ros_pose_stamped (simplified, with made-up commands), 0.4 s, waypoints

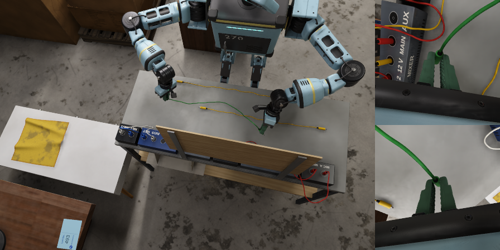R 436 -360 123, 15 -14 -98, 83 -53 21, 10. L 515 174 98, 47 -18 -87, -88 -2 -47, 11. Base. Camera 1023 59 1441, -32 -19 -93, -23 97 -11
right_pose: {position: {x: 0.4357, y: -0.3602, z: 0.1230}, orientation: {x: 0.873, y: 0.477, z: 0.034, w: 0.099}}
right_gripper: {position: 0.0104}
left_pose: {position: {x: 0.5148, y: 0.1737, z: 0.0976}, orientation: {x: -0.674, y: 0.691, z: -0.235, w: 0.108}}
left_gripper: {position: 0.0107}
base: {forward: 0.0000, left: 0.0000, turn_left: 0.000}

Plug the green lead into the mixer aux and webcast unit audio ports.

right_pose: {position: {x: 0.4679, y: -0.3252, z: 0.1437}, orientation: {x: 0.907, y: 0.392, z: 0.154, w: 0.023}}
right_gripper: {position: 0.0000}
left_pose: {position: {x: 0.5151, y: 0.1606, z: 0.1254}, orientation: {x: -0.780, y: 0.535, z: -0.323, w: 0.021}}
left_gripper: {position: 0.0005}
base: {forward: 0.0000, left: 0.0002, turn_left: 0.000}
